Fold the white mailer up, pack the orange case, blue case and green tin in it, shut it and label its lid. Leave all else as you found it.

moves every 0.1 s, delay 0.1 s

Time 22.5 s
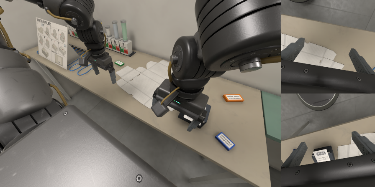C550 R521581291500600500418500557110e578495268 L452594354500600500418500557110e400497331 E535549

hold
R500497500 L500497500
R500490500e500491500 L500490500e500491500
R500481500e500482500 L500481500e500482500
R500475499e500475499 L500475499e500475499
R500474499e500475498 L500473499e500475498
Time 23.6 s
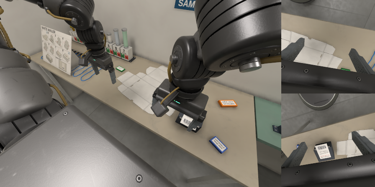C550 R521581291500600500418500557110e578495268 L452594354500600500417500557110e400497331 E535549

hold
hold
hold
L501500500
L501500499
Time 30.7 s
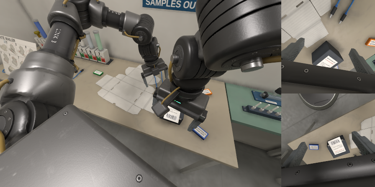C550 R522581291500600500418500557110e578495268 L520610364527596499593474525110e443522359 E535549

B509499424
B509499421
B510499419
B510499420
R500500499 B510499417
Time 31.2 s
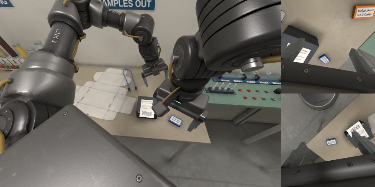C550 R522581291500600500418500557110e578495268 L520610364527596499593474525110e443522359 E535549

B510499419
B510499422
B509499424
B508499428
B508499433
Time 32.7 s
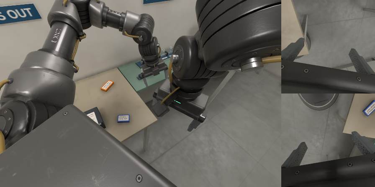C550 R521581291500600500418500557110e577495268 L519610364527596499593474525110e442522359 E535549

B475500499
B466500498
B457500497
B449500497
B443500497
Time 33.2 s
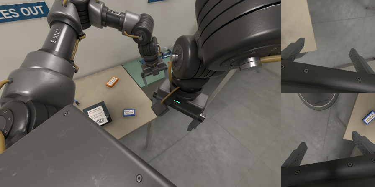C550 R521581291500600500418500557110e577495268 L519610364527596499593474525110e442522359 E535549

B438500498
B435500499
B432500499
B431500499
B432500499
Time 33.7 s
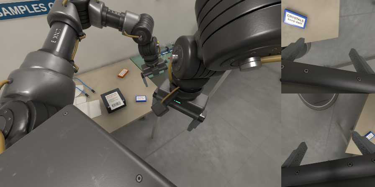C550 R521581291500600500418500557110e578495268 L519610364527596499593474525110e443522359 E535549

B434500499
B437500499
B443500499
B448500499
B455500500
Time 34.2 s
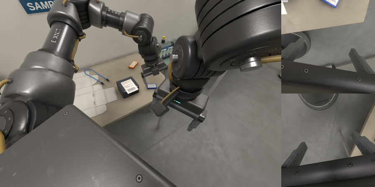C550 R521581291500600500418500557110e578495269 L520610364527596500593474525110e443522360 E535549

B464500500
B473500500
B483500500
hold
B500500505
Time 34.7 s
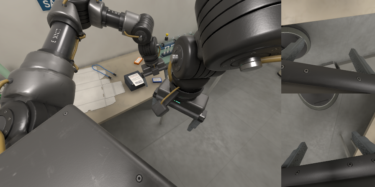C550 R521581291500600500418500557110e578495269 L520610364527596500593474525110e443522360 E535549

B502500513
B502500524
B503500533
L497499499 B504500540
R499500500 B506500547
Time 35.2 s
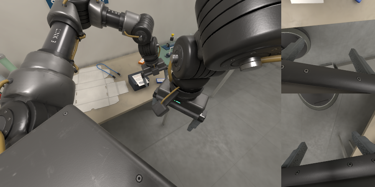C550 R521581291500600500418500557110e578495268 L519610364527596499593474525110e442522360 E535549

B506500554
B507501561
L499500500 B508501567
B508501571
R499500500 L498500500 B508501576
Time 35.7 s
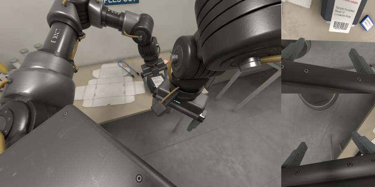C550 R521581291500600500418500557110e578495268 L519610364527596499593474525110e442522360 E535549

B509501580
B510501581
B509501582
B509501582
B509501582
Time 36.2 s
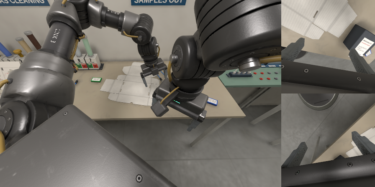C550 R521581291500600500418500557110e577495268 L519610364527596499593474525110e442522359 E535549

L500499499500499500500 B509501579
B509501577
B508501572
B507501567
B507501561
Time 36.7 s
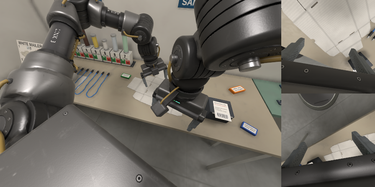C550 R521581291500600500418500557110e578495268 L519610364527596499593474526110e442522359 E535549

B507501554
L501500500 B505500547
B504500540
L501500499 B504500532
B503500523
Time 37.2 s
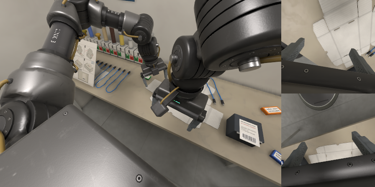C550 R521581291500600500418500557110e578495268 L519610364527596499593474526110e442522359 E535549

L501500499500501500500 B501500514
R502500499 L502500499
L502499499
hold
R500500500
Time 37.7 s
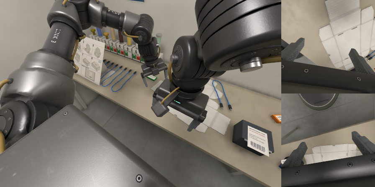C550 R521581291500600500418500557110e578495268 L520610364527596499593474525110e443522360 E535549

hold
hold
hold
hold
E497500
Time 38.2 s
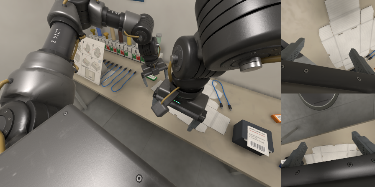C550 R521581291500600500418500557110e578495268 L520610364527596499593474525110e443522360 E535549

E479500
E448500
E417500
E398500
E398500
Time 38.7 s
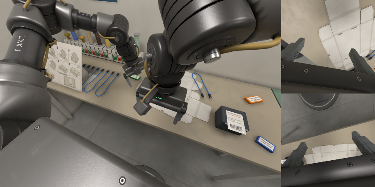C550 R506581295500600500407500536110e567495286 L488610366527596505585474545110e414522344 E522549

E419500
hold
hold
hold
hold
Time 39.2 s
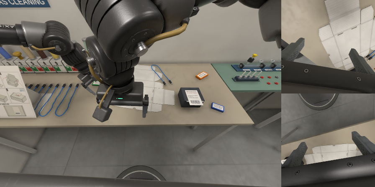C550 R484581294500600500400500503110e544495305 L443610355523596514565474571110e381522310 E502549

hold
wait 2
R508505512501520501460 L502500530500500500460
R517510523502541502460 L504500557500500500460
R523513532501553503460e527506510 L506500567500500500460
R525513533501553504460e527504507 L506501554500500501460
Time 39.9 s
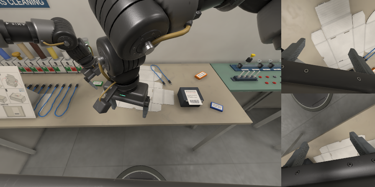C550 R488584300499600502407498537093e548497309 L444610369524596514565474571099e386523314 E502549

R523512531501553504460e527508508 L503499531501500501460
R521512528501553504473 L501498510501500500468
R520512529501554504500
R521512530500554505500
R522513531500553506500
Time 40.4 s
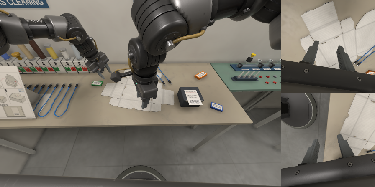C550 R498590315495600506473493596045e561503313 L444610379523596514565474571045e396525319 E502549

R523513531500553506500e526514506
R522513530499553506500e523505501
R521512529498552507500e523506501
R521511530498552508500
R522512530498552508500
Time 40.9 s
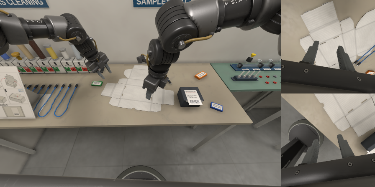C550 R509596331491599510559498580045e573509316 L444610379523596514565474571045e396525319 E502549

R523513531498553508500
R522513531497553509500
R521512530497552509500
R521512530496552510500e519520502
R521512530496552510500e519519501
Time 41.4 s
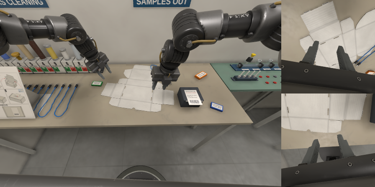C550 R520603346487598515599513503045e585520318 L444610379523596514565474571045e396525319 E502549

R522512530495552511500e518518500
R522513530495552511500
R521512529495550511500
R518510526496544510500
R514508520496534508500
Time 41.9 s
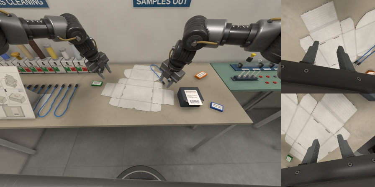C550 R530608361484597519561525425045e593529318 L444610379523596514565474571045e395525319 E502549

R508505511498520505500
R503501504
R500500500
R500500500500500500500
R500500500
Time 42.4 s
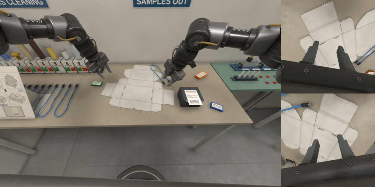C550 R533610365483596521540526412045e596533319 L444610379523596514565474571045e396525319 E502549

hold
R502510508501490497500 L503510509502510502500
R507528524503472493500 L509528525506528506500
R511544538505458490500 L514544539508543508500e551532525
R513551545506452489500 L517551546509548509500e563546526
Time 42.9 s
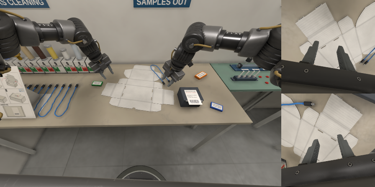C550 R535617371484597519560525424045e594536321 L447617386522597513581475553045e401527323 E502549

R512549542506455489500 L515550543508545509500e566554521
R510545535505461491500 L512547535508539507500e566559513
R508541527504468493500 L510543527507532505500e562560505
R505538516503480496500 L507538516505520503500e544551500
R502533507 L504532507502509502500e524537497
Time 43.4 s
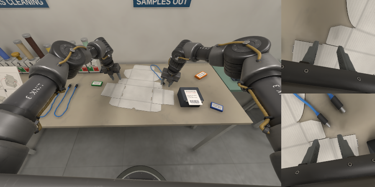C550 R540640388487598516597516480045e577547325 L452640403518598511598483488045e432553330 E502549

R500520499 L500520500
R498507493 L499509494
R496502482500500500500 L496503483e470485502
R495502472 L495502473e453480501
R494502469 L494502468
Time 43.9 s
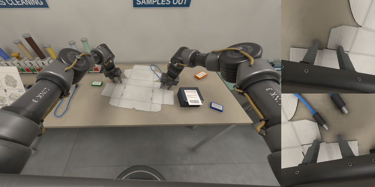C550 R539646385487598517598516484045e576552325 L452646400517598512597485484045e434560330 E502549

R494502471e517493497 L495501471
R496502481e509495498 L497501481
R498502491e505499500
hold
hold
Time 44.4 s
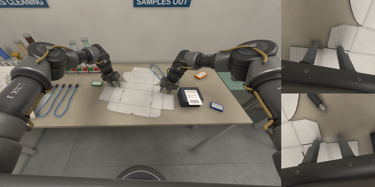C550 R538646377487598517598516484045e583549324 L451646392517598512597485484045e418554329 E502549

R499502496 L500501496
R497502483 L498501483
R495502467 L495501468
R492502453 L492501454
R490502448 L491501449
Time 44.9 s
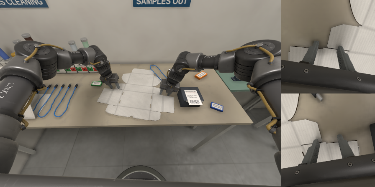C550 R537646370487598517598515484045e586549323 L450646384517598512597485483045e411552327 E502549

R491502453 L492501455
R494501463e509498497 L494500465
R497498480e505495498 L497497481
R497493497498500500500 L501492496498500501500
R487482516491499498500 L509482511493501505500
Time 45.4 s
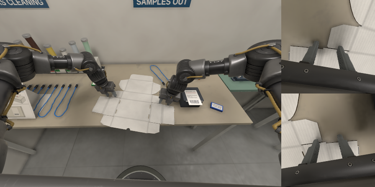C550 R534646353487598517598515484045e592547322 L447646368517598511597485484045e394550323 E502549

R477473526485498497500 L516474518487502508500
R480479521487499497500 L515479515489501506500
R491491509 L508491506495500503500
L501498500
hold
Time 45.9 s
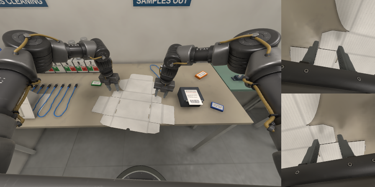C550 R527638360491600501598509484045e578542324 L452638372510600498598490484045e411544327 E502549

hold
hold
hold
R500501500 L500501501
R500500500
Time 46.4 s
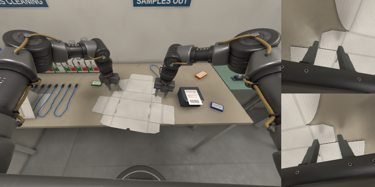C550 R527638360491600501598509484045e578542325 L452638373510600499598490484045e411544327 E502549

hold
hold
R490500497500518504500 L500503500
R479500493500536509500 L500505500
R473500491499546511500 L500507500
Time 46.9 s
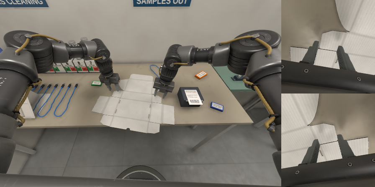C550 R525638360488599503594512469045e578543325 L452638373510600499598490484045e412545328 E502549

R472499491498546512500e512518499 L501507500500501500500
R472499491496546513500e509517499 L500508500
R472500491495546514500 L499508500
R473500492493546515500 L499508500
R472500491492545516500 L500507500
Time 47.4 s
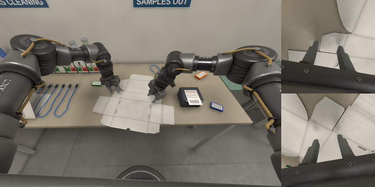C550 R511638355473595513541524412045e584553324 L452643373510600498598490483045e412548328 E502549

R473501491491543517500 L500507500
R476505492491538516500 L500507500
R484513495493525511500 L500507500
R492521498497512505500e500520497 L500507500
R498521500e499513498 L500506501
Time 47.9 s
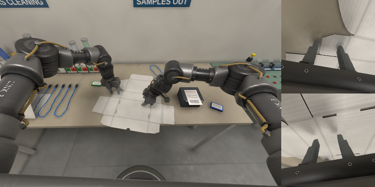C550 R500641352461590520479513403045e586566323 L452646373510600498598490483045e413550328 E502549

R500517500e498508499 L500505501
R500512499500500500500 L502503500
R500513499 L505504499
R500514500 L507503499
L509503499
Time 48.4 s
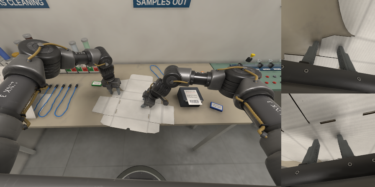C550 R500646353461589521477513404044e585570323 L452647374509600499598491483046e414551329 E502549

L508501499
L505500500
L505498500
L505495500499500498500
L506487500498500493500
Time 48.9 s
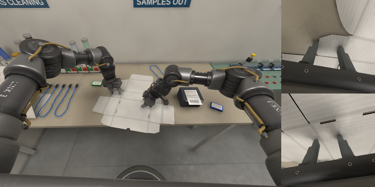C550 R500645353460590520477512403044e586569323 L453647374508600499598492483047e415551329 E502549

L508479499497501488500
L512475499496501483500
L516475498496500482500
L520478497496500481500
L522481497497500482500
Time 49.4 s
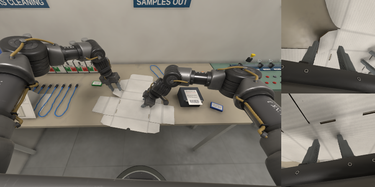C550 R500646353461590520477512403044e586569323 L457636373528596496594471484046e407548328 E502549

L525487496497501486500
L527493496498501492500
L528499496
L528504496
L526510496
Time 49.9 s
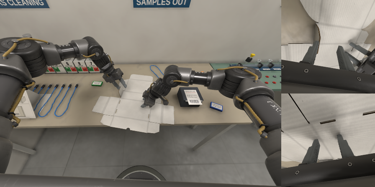C550 R500646353460589521477512403044e585570323 L468629372542590493589457484045e403548327 E502549

L523516497499500499500
L519520497499500498500
L518519499
L515520499
L514521499
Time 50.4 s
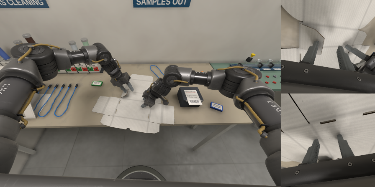C550 R500645353460589520477512403044e585570323 L478636369544589492588455484045e409553328 E502549

L510519500
L506512500
L503493501
L500473501499499499500
L494457496499497500500e483470497
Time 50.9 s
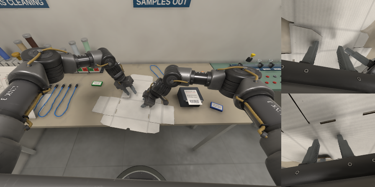C550 R500645353460589520477512403044e585569323 L482639368544589493588455484045e413557329 E502549

L488453488498494501500
L485467475494482505500
L484486463490469508500
L483500454488460510500
L483504451489456510500e477501491
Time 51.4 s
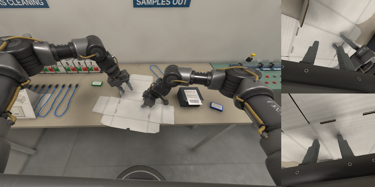C550 R500645353460589520477512403044e585569323 L476623357539592497591462516045e401547326 E502549

L483507450490454509500
L484508450492453508500
L486511451495453507500
L490515453499456506500e517489507
L498522459505463504500e541485514
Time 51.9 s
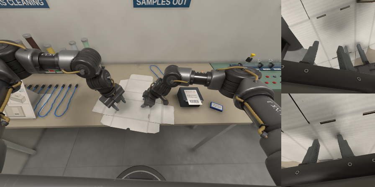C550 R500646353460589520477512403044e585570323 L469627331523597511555478580045e393548323 E502549

L504528465511470504500e572484521
L508530471514477503500e597487520
L509527477514483502500e614488511
L507521485511488501500e601493500
L503510494e559496496
